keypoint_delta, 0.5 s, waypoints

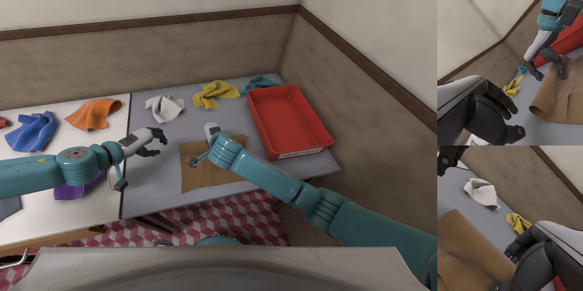R -26 518 351, -5 97 24, -19 -24 95, 37, tips 15 10 125, 21 62 126, 4 61 126. L -195 474 300, 27 91 33, -49 42 -76, 22, tips 15 -28 125, 21 -65 125, 4 -65 126. Base. Head 0 57. Camera 555, 0 84 54, 100 0 0

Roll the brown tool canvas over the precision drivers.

R505490471487484573494471537t501522497i499487496m500492497 L500500499503498506498501499t500500500i500500500m500500500 B500500500
